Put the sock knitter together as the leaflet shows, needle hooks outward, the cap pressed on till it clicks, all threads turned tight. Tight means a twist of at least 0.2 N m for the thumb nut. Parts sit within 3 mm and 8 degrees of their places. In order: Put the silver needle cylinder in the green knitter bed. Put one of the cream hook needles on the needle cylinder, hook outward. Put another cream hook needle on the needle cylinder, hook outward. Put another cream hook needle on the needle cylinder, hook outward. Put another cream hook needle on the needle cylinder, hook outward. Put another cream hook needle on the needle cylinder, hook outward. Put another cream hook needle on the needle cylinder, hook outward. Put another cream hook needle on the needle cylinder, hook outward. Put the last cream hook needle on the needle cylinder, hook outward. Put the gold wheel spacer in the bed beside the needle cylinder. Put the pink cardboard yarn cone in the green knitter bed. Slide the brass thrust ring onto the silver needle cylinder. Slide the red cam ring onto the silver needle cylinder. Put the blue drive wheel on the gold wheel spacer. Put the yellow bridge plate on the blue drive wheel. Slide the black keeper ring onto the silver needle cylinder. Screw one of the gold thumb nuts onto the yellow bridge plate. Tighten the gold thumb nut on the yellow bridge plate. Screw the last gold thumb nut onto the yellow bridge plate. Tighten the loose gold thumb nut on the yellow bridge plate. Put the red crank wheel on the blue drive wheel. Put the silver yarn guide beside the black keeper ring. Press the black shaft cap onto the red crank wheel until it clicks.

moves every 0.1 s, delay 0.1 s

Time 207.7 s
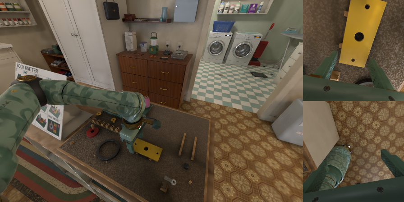C537 R610559258499600500591501459110e628524191 L483608320502600499459500409065e411543324

hold
hold
L499500499500501500460
L499500499500501500460
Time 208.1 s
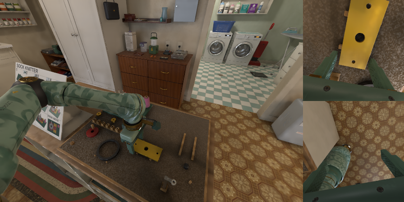C537 R610559258499600500591501459110e628524191 L483610320502600499459500409065e411544324

L500499500500500500460
L500499500501500500490
L500499499501500500490
L500500499500500500490
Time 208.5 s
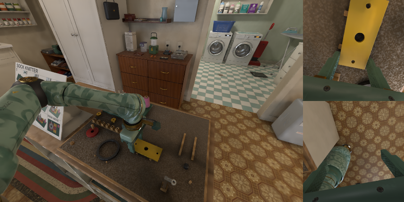C537 R610559258499600500591501459110e628524191 L483609320502600500458500409055e411544324

hold
hold
hold
hold
L500493500
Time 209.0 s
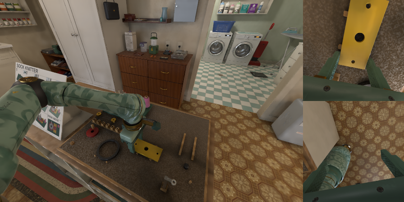C537 R610559258499600500591501459110e628524191 L483610320502600499458500409055e411544324

L499485501500499501500
L498479506500493500500
L495476513500486500500
L491472523500478500500
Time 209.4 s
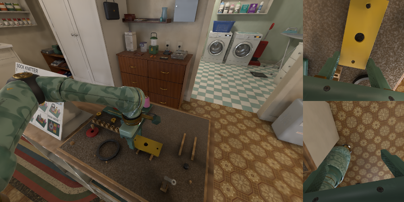C537 R610559258499600500591501459110e628524191 L483603322501600500465500406055e410540324

L489468531500471500500
L488466534500467500500
L488467535500466500500
L488474536500465500500
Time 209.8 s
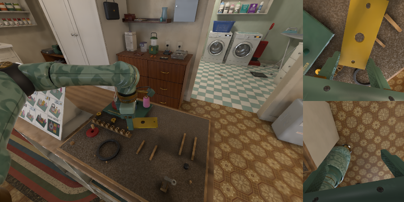C537 R610559258499600500591501459110e628524191 L478589336501600500510500401055e406532321

L487482537500464500500
L487491538501464500500
L487497538501464500500
L487500536501465500500
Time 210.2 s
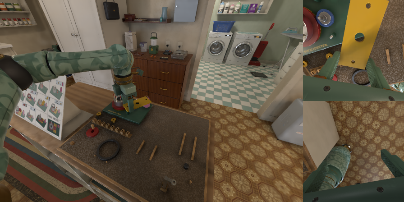C537 R610559258499600500591501459110e628524191 L472582354501600500562499421055e407527321

L489501532501469500500
L492502525501476500500
L494505516501485500500
L496513508501492500500
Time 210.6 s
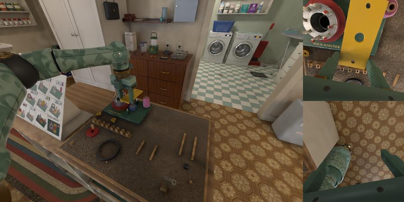C537 R610559258499600500591501459110e628524191 L468583367501600500589499454055e410526322

L499520503
L500521501501499500500
L500517500
L500509499
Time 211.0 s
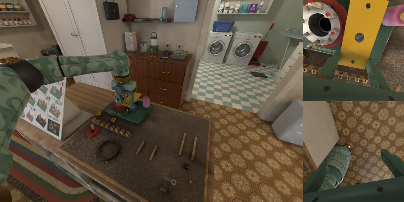C537 R610559258499600500591501459110e628524191 L468592368501600501591500459055e410530323

hold
hold
hold
L500506500
L499513500
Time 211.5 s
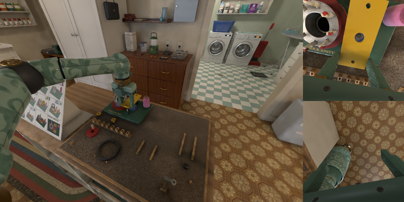C537 R610559258499600500591501459110e628524191 L468593368501600501591500459055e410531323

L499512500
L500507499
L500504499
L499504500
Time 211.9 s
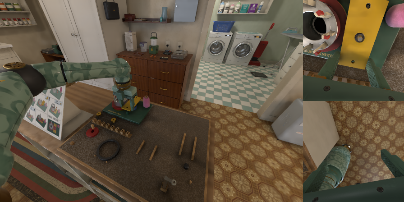C537 R610559258499600500591501459110e628524191 L468599368501600501591499459055e410534323

L499503500
hold
hold
hold
L500504499
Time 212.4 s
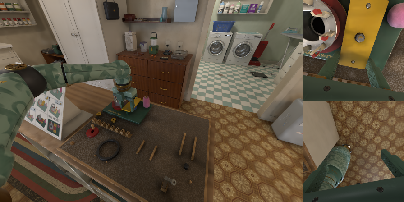C537 R610559258499600500591501459110e628524191 L467600368501600501591500459055e410534323

L501508499
L501506500
hold
L499500499
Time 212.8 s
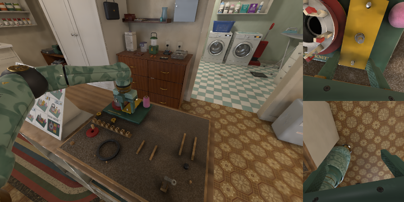C537 R610559258499600500591501459110e628524191 L468602368501600501591499459055e410535324

hold
L499500500500500500510
L500500500500500500508
L500498499
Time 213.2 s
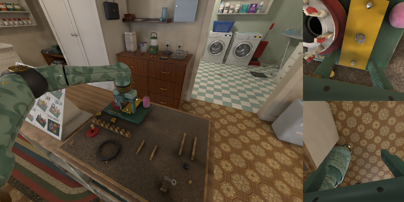C537 R610559258499600500591501459110e628524191 L467602368501600501591499459065e410535324

L500489499
L500478500e500487499
L500470500
L500466499
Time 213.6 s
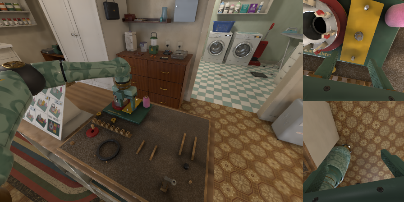C537 R610559258499600500591501459110e628524191 L468596368501600501591499459063e410533323

L499469496
L498477492
L495489482
L492500470500500500540
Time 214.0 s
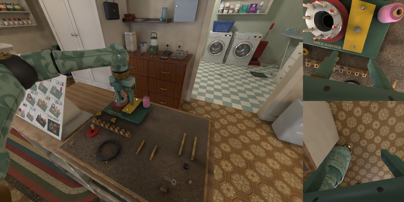C537 R610559258499600500591501459110e628524191 L467584366501600501591499459063e409527322

L490511461499500500540
L489519456499500500538
L489523454
L488524453499501500500
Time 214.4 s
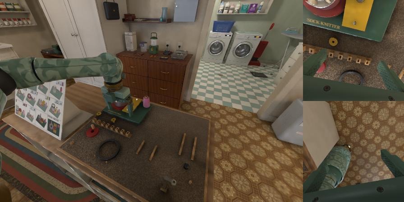C537 R610559258499600500591501459110e628524191 L462590348501600501591500459106e398529316

L488524453
L489524453
L489523456
L490521461
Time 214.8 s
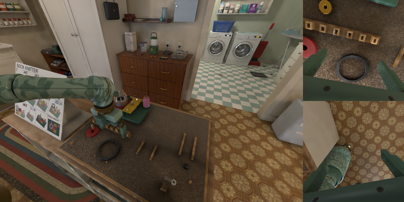C537 R610559258499600500591501459110e628524191 L457600328501600501591499458106e388534309

L493517470
L496511481
L497505491
L499501497
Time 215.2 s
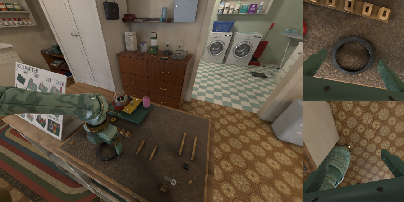C537 R610559258499600500591501459110e628524191 L455607316501600500591499458106e384538304

hold
hold
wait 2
L499504500
L499508500
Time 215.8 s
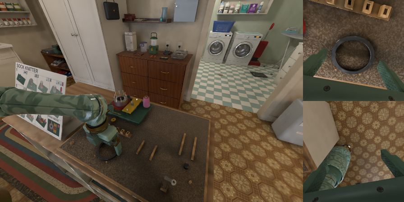C537 R610559258499600500591501459110e628524191 L455607316501600500591499458106e383538304

L499509500
L500509500
L500505499
hold
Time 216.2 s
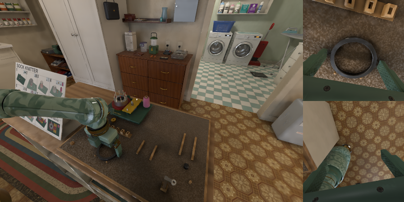C537 R610559258499600500591501459110e628524191 L454611316501600500591499458106e384539305

hold
L500500500500500500460
L500500500500500500460
L500500500500500500460
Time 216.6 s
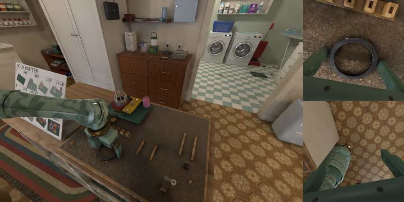C537 R610559258499600500591501459110e628524191 L454611316501600500591499458101e384540305

L500499500500500500490
L500499499500500500490
L500499499500500500490
L499500500
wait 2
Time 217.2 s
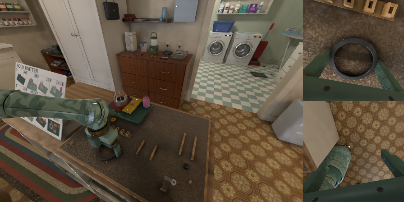C537 R610559258499600500591501459110e628524191 L454611316501600500591499458091e384539305

hold
hold
L500492499
L500485501
L500483507500499500500
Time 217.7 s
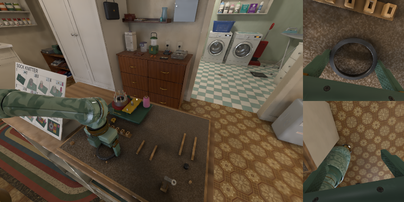C537 R610559258499600500591501459110e628524191 L454609316501600500591499458091e384539304

L500482516500498500500e504489503
L500479529500497500500e505488505
L500476539500496500500e509491508
L500476543500495500500
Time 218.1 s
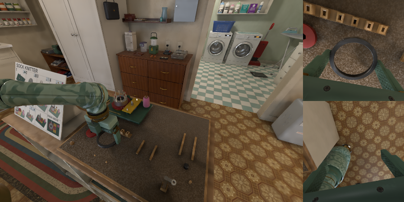C537 R610559258499600500591501459110e628524191 L454600326501600500592499461091e384535305

L500475544500495500500
L500475545501495500500
L500475545501495501500
L500477542501496501500
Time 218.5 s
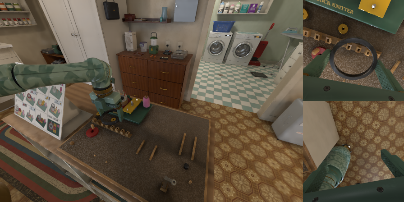C537 R610559258499600500591501459110e628524191 L454589346501600499595499469091e390531310

L500481538501496500500
L499488532501497500500
L499495529501497500500
L500499533501496500500
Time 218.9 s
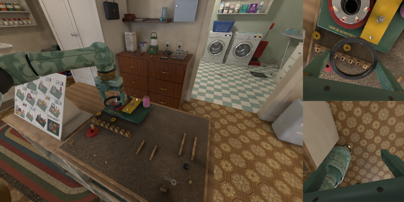C537 R610559258499600500591501459110e628524191 L454582362501600499597499474091e397527315

L500500539501496500500
L499500542501496501500
L499501541501495501500
L500504531
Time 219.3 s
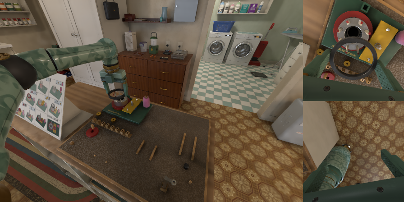C537 R610559258500600500591501459110e628524191 L454582382501600499598499481091e412527323

L500507519502498500500
L499505509
hold
hold
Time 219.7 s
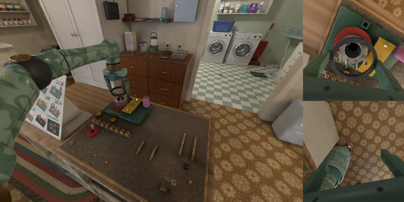C537 R610559258499600500591501459110e628524191 L455584388501600500599499483091e416529325

hold
hold
L499503499
L499505499
L499505499
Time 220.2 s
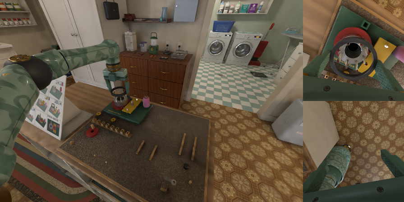C537 R610559258499600500591501459110e628524191 L454585387501600501599499483091e416529325

L500504499
hold
hold
hold
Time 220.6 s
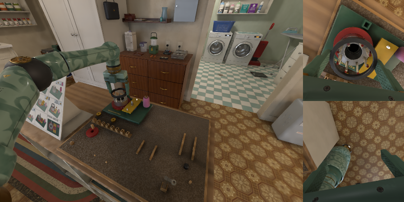C537 R610559258499600500591501459110e628524191 L454587387501600501599499483091e416530325

L500503500
L499507499
L499505499
hold
hold
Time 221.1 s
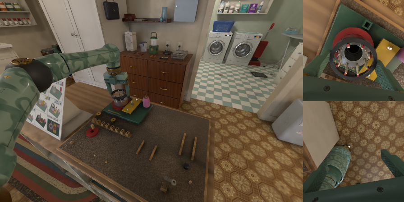C537 R610559258499600500591501459110e628524191 L454589387501600501599499483091e415531325

L500505500
L500511500
L500511500e501501500
L500507499
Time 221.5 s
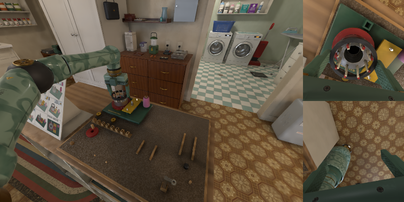C537 R610559258499600500591501459110e628524191 L454592387501600500599499483091e416532325

L500503499
hold
hold
hold
